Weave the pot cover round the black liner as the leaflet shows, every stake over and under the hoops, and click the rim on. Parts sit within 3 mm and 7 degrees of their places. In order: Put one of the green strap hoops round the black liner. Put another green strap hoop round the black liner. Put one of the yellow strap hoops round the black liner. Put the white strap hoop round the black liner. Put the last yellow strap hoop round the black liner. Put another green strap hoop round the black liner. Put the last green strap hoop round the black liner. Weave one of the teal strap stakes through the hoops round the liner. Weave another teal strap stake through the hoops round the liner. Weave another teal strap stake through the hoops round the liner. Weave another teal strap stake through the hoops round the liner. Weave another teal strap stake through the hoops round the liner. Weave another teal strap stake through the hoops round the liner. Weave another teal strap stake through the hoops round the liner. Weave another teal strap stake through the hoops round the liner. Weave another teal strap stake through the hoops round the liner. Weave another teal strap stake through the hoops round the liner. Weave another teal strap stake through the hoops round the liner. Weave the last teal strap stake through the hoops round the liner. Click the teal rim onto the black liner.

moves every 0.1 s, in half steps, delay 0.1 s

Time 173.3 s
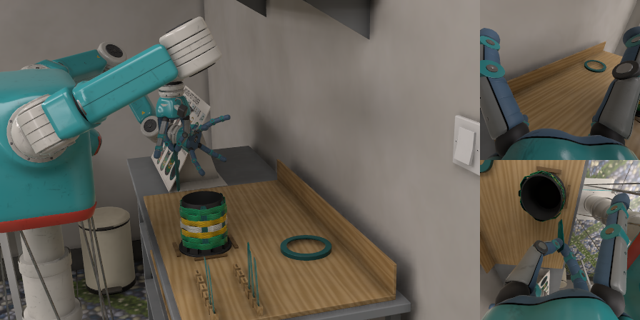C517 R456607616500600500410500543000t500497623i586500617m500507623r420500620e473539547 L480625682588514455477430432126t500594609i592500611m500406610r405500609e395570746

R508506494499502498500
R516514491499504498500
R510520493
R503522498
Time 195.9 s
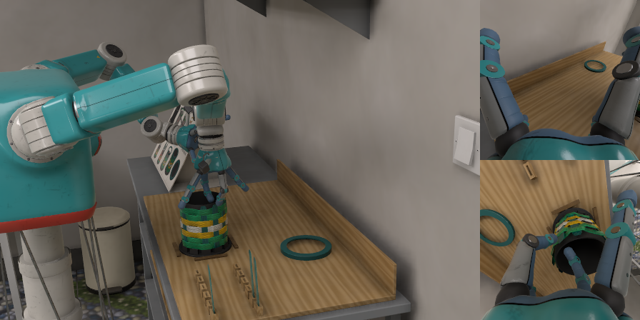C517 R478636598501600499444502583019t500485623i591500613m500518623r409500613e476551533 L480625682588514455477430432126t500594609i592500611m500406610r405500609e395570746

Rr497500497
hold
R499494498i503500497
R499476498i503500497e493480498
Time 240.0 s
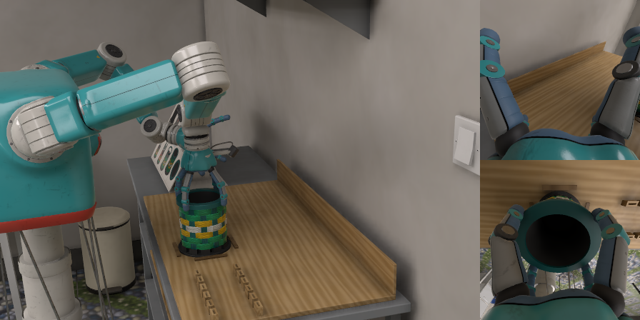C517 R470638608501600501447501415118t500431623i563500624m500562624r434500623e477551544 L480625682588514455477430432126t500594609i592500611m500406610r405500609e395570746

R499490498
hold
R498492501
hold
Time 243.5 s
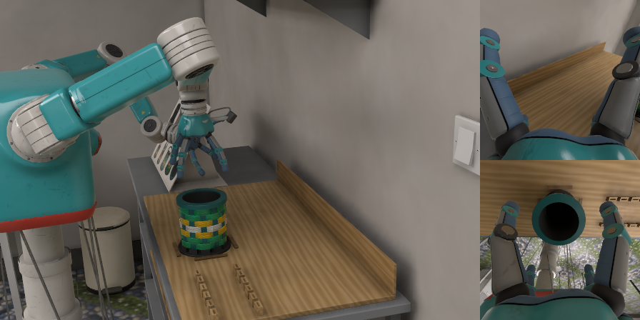C517 R470616608501600501447501415126t500425622i575500622m500574622r425500622e472539539 L480625682588514455477430432126t500594609i592500611m500406610r405500609e395570746

hold
hold
hold
hold
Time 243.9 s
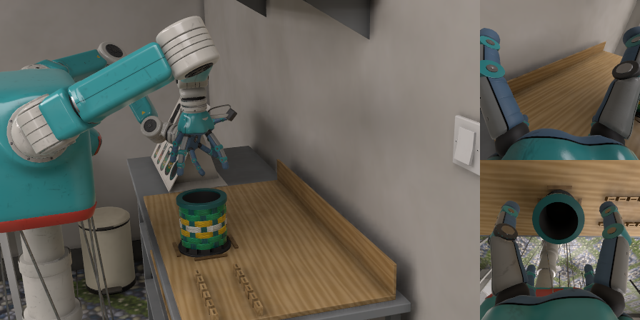C517 R470615608501600501447501415126t500425622i575500622m500574622r425500622e472539539 L480625682588514455477430432126t500594609i592500611m500406610r405500609e395570746

hold
hold
hold
hold
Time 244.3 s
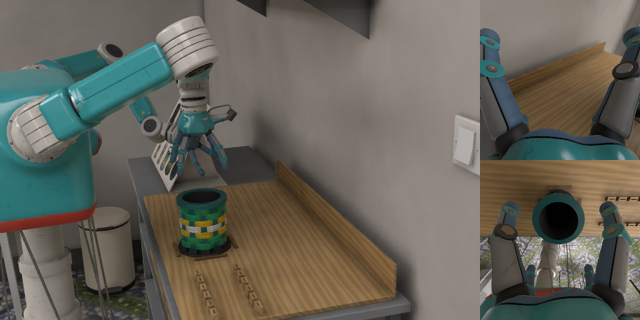C517 R470615608501600501447501415126t500425622i575500622m500574622r425500622e472539539 L480625682588514455477430432126t500594609i592500611m500406610r405500609e395570746

done
